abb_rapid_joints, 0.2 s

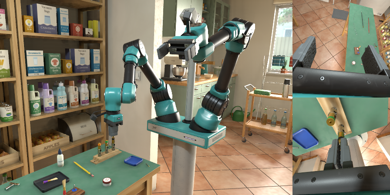R joints -23 49 94 -25 48 -129, 650 -33 112, 0 0 -100, -16 -99 0, 4. L joints 1 12 102 -107 11 -89, 714 348 512, 92 7 -39, 8 -100 1, 94. Camera 1364 788 518, -74 -64 -20, -65 76 3
T_ROB_R: MoveAbsJ [-22.9,48.7,94.3,-25.1,48.3,-129.0], vmax, fine, tool0;
T_ROB_R: g_MoveTo 3.6;
T_ROB_L: MoveAbsJ [0.9,12.2,101.8,-107.2,11.3,-89.0], vmax, fine, tool0;
T_ROB_L: g_MoveTo 94.0;

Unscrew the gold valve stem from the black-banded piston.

T_ROB_R: MoveAbsJ [-23.0,48.6,94.4,-25.3,48.2,-154.3], vmax, fine, tool0;
T_ROB_R: g_MoveTo 0.0;
